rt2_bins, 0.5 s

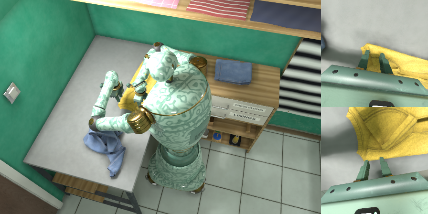R 312 45 63, 6 3 -100, 42 -91 0, 30. L 445 109 60, -6 -3 -100, 42 -91 0, 30. Base. Camera -455 635 1501, 38 -38 -84, -74 -68 -2

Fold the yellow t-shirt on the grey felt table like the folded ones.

0 122 137 124 128 128 116 184 130 130 124 128 129 115 186 128 128 128
